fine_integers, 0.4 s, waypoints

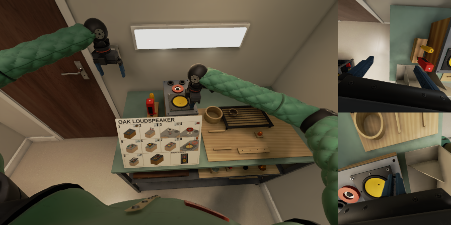R 654 -47 223, 1 -1 -100, -98 -18 -1, 7. L 705 392 355, 0 0 -100, 0 -100 0, 110. Base. Camera 140 13 781, 62 8 -78, 13 -99 0
65430,-4650,22300,-24154,20077,-150,747,70549,39204,35500,31404,3,-49,11000,0,0,0

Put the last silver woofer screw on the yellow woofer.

64876,5021,22779,-24452,19655,-35,0,70551,39207,35503,31411,2,-29,11000,-2,-3,-2
